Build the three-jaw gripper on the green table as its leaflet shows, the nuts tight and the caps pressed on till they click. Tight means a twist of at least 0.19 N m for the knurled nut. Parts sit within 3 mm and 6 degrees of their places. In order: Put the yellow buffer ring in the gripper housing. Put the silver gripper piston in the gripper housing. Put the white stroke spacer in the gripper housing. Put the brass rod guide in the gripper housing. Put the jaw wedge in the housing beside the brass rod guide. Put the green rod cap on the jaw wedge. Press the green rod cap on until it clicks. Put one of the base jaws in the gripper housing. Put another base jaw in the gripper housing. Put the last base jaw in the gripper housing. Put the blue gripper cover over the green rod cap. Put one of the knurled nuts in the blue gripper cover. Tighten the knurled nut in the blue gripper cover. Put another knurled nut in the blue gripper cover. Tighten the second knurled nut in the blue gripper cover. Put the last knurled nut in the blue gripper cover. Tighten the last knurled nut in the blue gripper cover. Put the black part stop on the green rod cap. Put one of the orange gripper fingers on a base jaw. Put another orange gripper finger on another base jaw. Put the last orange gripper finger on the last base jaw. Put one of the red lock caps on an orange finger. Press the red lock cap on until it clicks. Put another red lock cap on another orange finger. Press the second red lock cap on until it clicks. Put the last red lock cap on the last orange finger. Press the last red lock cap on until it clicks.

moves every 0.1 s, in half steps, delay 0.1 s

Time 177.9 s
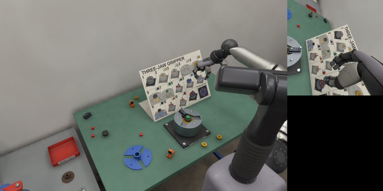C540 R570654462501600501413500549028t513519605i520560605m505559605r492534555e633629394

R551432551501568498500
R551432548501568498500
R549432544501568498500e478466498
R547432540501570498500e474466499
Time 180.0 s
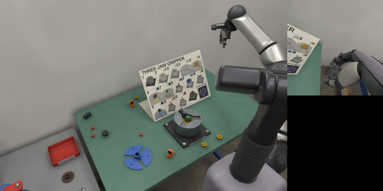C540 R597623482504600500515499599028t513519605i520560605m505559605r492534555e618611396

B495459495
B493450494
B492443494
R503498497 B492439494
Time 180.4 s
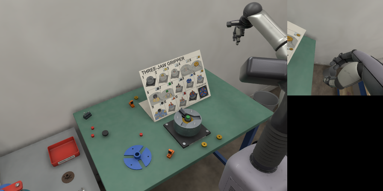C540 R620623490504600500516500599028t513519605i520560605m505559605r492534555e639611402

B491435494
B491433493
B491433493
B491435493
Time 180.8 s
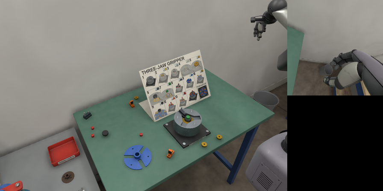C540 R651623500504600500518500598028t513519605i520560605m505559605r492534555e667611412

B492439494
B493444494
B494451495
B494460496
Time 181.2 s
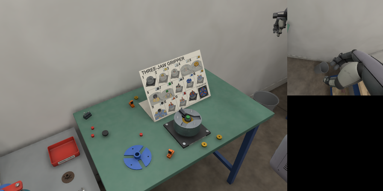C540 R677623507504600499520500598028t513519605i520560605m505559605r492534555e692610419

B496470497
B497480498
B499491499
hold
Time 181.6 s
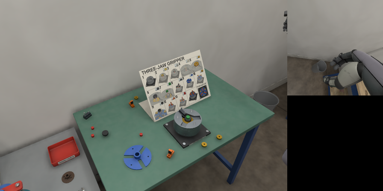C540 R688623510503600499521500598028t513519605i520560605m505559605r492534555e701610421

hold
hold
hold
hold
